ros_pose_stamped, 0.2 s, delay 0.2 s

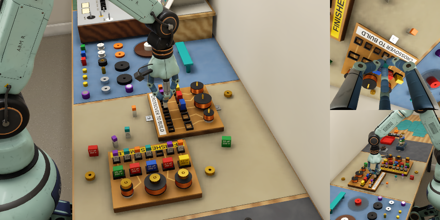R 394 120 81, -1 -1 -100, 3 100 -1, 7, tips 0 -10 145, 11 5 146, -11 5 146. Base. Camera 224 -832 809, 14 77 -63, 98 -21 -5
pose: {position: {x: 0.3944, y: 0.1200, z: 0.0807}, orientation: {x: -0.014, y: -1.000, z: 0.003, w: 0.006}}
gripper: {position: 0.0071}
thumb: {thumb_x: 0.0000, thumb_y: -0.0100, thumb_z: 0.1451}
index: {index_x: 0.0111, index_y: 0.0051, index_z: 0.1463}
middle: {middle_x: -0.0112, middle_y: 0.0054, middle_z: 0.1461}
base: {forward: 0.0000, left: 0.0000, turn_left: 0.000}

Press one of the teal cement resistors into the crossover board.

pose: {position: {x: 0.3946, y: 0.1204, z: 0.0764}, orientation: {x: -0.018, y: -1.000, z: -0.014, w: 0.015}}
gripper: {position: 0.0036}
thumb: {thumb_x: 0.0000, thumb_y: 0.0038, thumb_z: 0.1372}
index: {index_x: -0.0129, index_y: -0.0049, index_z: 0.1313}
middle: {middle_x: 0.0118, middle_y: -0.0036, middle_z: 0.1321}
